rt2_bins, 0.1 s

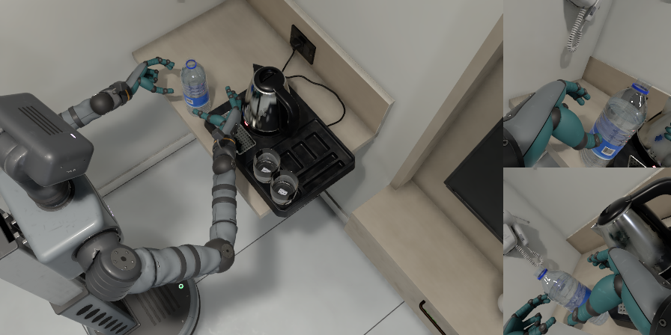R 521 160 986, -3 98 -18, 100 3 0, 96, tips 15 -12 123, 21 106 124, 4 106 125, -13 107 122, -28 104 102. L 469 320 961, 78 -41 -46, -55 -81 -20, 66, tips 15 -8 124, 24 -90 125, 6 -87 126, -10 -40 66, -21 -39 60. Camera 148 -522 2193, 25 34 -91, 80 -60 0

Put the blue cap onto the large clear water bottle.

0 128 128 128 128 128 128 0 128 128 128 128 128 128 128 128 128 128 128 128 128 128 128 132 131 126 147 135 124 107 128 128 128 128 127 128 128 128 128 128 128 128 128 128 128
